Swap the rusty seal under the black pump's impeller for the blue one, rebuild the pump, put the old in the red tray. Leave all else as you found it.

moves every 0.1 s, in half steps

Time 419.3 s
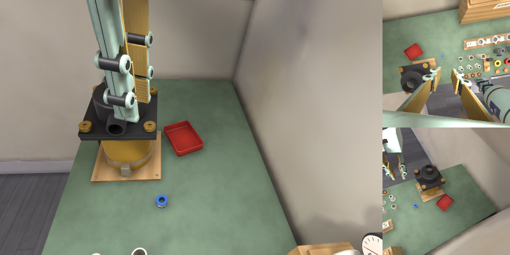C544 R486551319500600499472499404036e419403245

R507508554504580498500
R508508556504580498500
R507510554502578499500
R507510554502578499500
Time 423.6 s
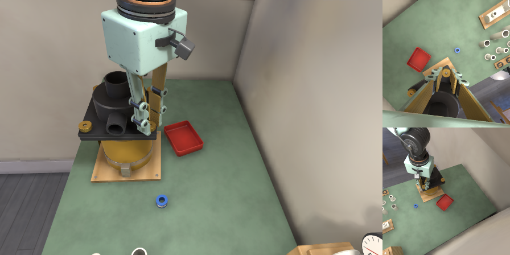C544 R486591347497600502450500413026e434429275

R500498500504416498500
R500498500504416498500
R500498500503416497500
R500498500504416498500
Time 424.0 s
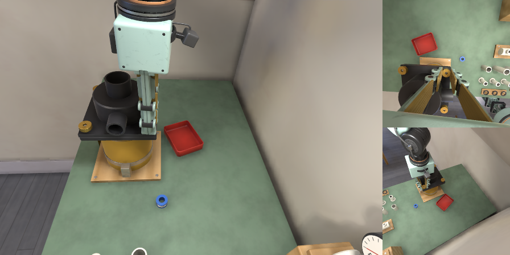C544 R486591347497600501509502400026e434429275

R500498500504416498500
R500498500504416498500
R500498500504416498500
R500500500504416498500
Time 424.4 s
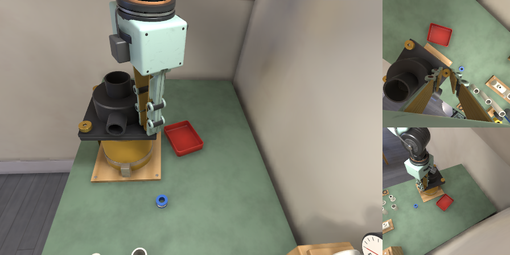C544 R486591347498600502564503423026e434429275

R500500500504416498500
R500500500504416498500
R500500500502416499500
R500500500502416499500
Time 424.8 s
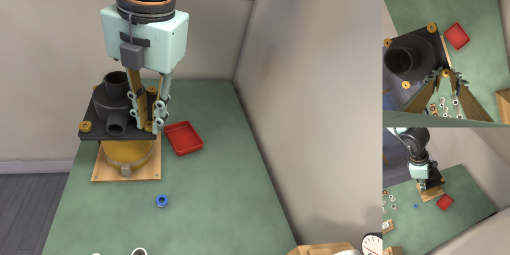C544 R486590347497600502596503474026e434428275

R500500500502416499500
R500500500504416498500
R500498500503416497500
R500498500503416497500
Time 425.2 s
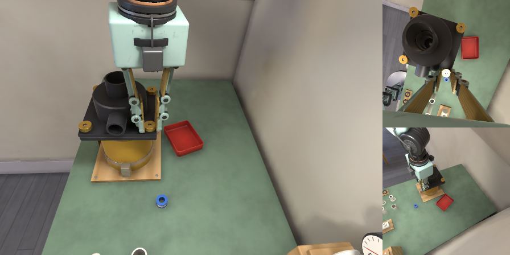C544 R486590347497600502594502533026e434429274

R500498500501416497500
R500500500502416499500
R500500500504416498500
R500500500505416498500
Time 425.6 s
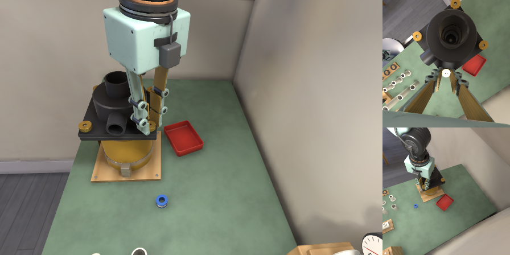C544 R486590347496600502558501581026e434429275

R500500500505416496500
R500498500503416497500
R500498500502416499500
R500498500504416498500
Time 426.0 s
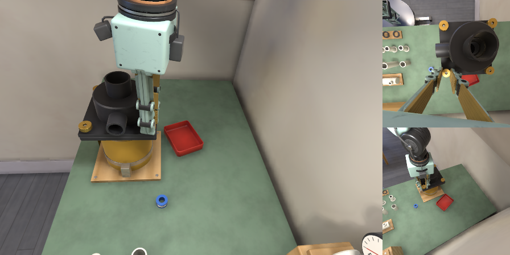C544 R486590347497600501502499600026e434429275

R500498500504434498500
R500500500504466498500
hold
hold
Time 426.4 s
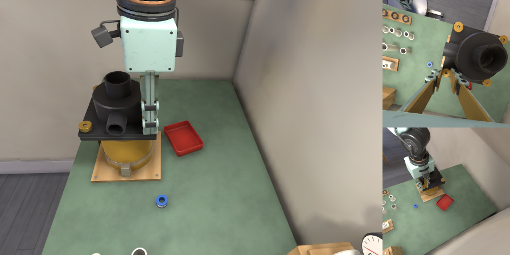C544 R486590347497600502479498598026e434429275

R500500500500500500510
R500500500500500500509
hold
hold
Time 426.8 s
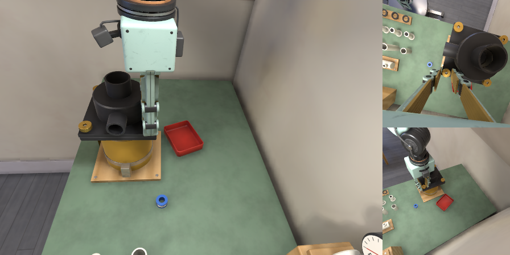C544 R486590347497600502479498598035e434429275

R500498500503506501500
R500488500501534502500
R500476500498566501500
R500474500496582502500
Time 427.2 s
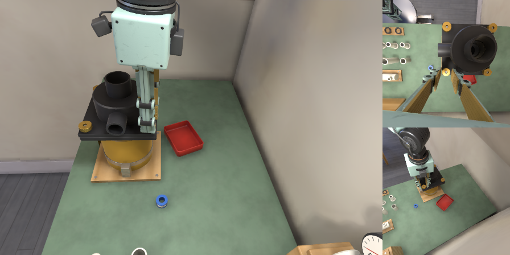C544 R486587347498600502510498599035e433427274

R500482500496584502500
R502490499497584503500
R500496500499584503500
R500498500498584501500
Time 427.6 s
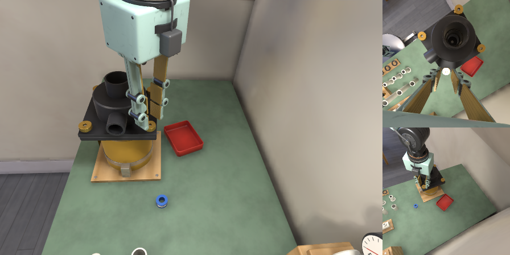C544 R487585347497600503565500576035e433426273

R500500500496586502500
R498500501496586502500
R500502500498584501500
R500500500498584501500
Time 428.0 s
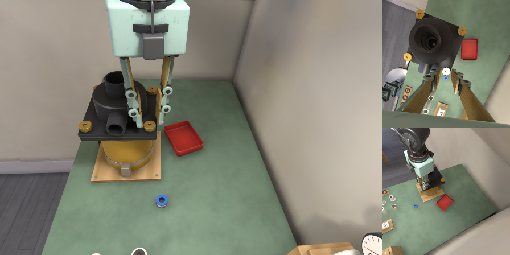C544 R486585347498600502597502524035e432426273

R500500500499584503500
R500500500497584503500
R500500500497584503500
R500500500498584501500
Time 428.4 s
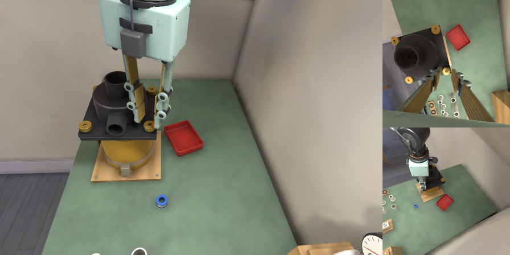C544 R486585347497600502593504464035e433426273

R500500500498584501500
R500498500498584501500
R500500500497586503500
R500500500497584503500
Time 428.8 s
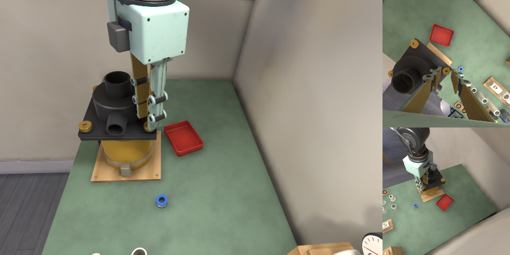C544 R486585347497600502556504417035e432426273

R500500500496584502500
R500500500498584501500
R500500500498586501500
R500500500498586501500
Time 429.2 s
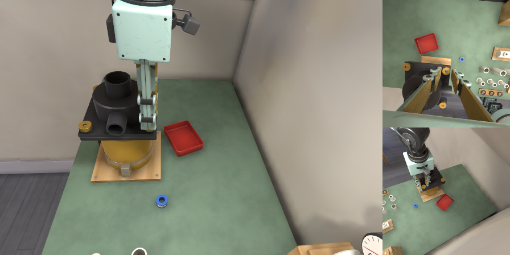C544 R486585347498600502498502400035e432426273

R500500500497584503500
R500500500499584503500
R502500499498584501500
R498504501498584501500
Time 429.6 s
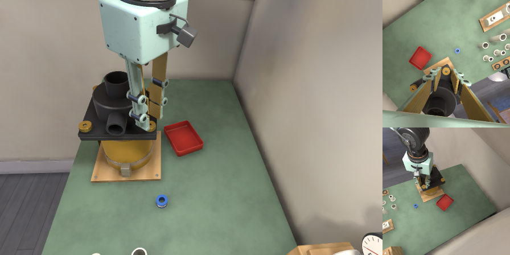C544 R486585347498600502441500419035e432426273

R498508501496584502500
R500516500497584503500
R500524500499584503500
R502526499498574501465
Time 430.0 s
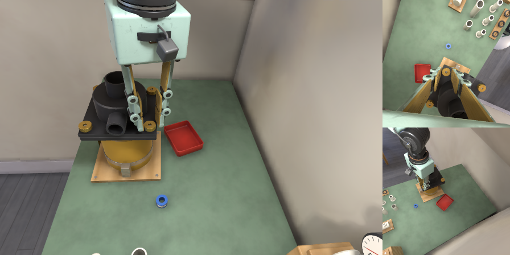C544 R486589347497600502406498467035e433428274

R500516500498544501500
R500504500500516500500
R500500500
hold
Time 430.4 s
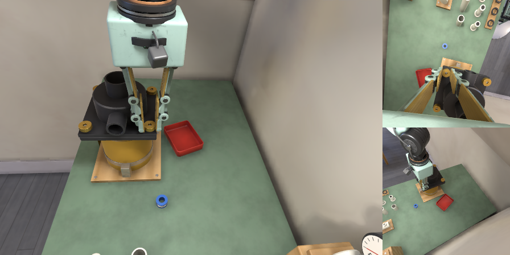C544 R486590347497600502402498480026e434429274

hold
hold
hold
R500500500502466499500
R500500500502432499500
